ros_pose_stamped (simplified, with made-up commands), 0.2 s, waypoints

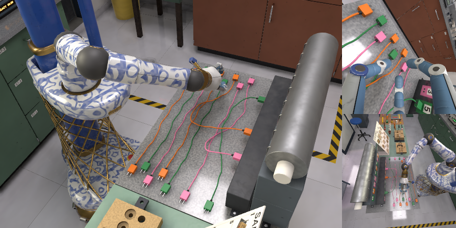R 420 408 884, -26 76 -59, 73 56 39, 35, tips 0 -25 147, 22 13 147, -22 13 146. Base. Camera 1103 -331 1754, -55 40 -73, 64 77 -6
pose: {position: {x: 0.4205, y: 0.4081, z: 0.8836}, orientation: {x: -0.318, y: -0.833, z: -0.347, w: 0.291}}
gripper: {position: 0.0350}
thumb: {thumb_x: 0.0000, thumb_y: -0.0254, thumb_z: 0.1467}
index: {index_x: 0.0218, index_y: 0.0129, index_z: 0.1465}
middle: {middle_x: -0.0223, middle_y: 0.0128, middle_z: 0.1465}
base: {forward: 0.0000, left: 0.0000, turn_left: 0.000}

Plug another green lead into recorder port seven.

pose: {position: {x: 0.4096, y: 0.4223, z: 0.8591}, orientation: {x: -0.279, y: -0.845, z: -0.337, w: 0.307}}
gripper: {position: 0.0344}
thumb: {thumb_x: 0.0000, thumb_y: -0.0253, thumb_z: 0.1467}
index: {index_x: 0.0216, index_y: 0.0122, index_z: 0.1468}
middle: {middle_x: -0.0224, middle_y: 0.0128, middle_z: 0.1464}
base: {forward: -0.0001, left: -0.0002, turn_left: 0.000}
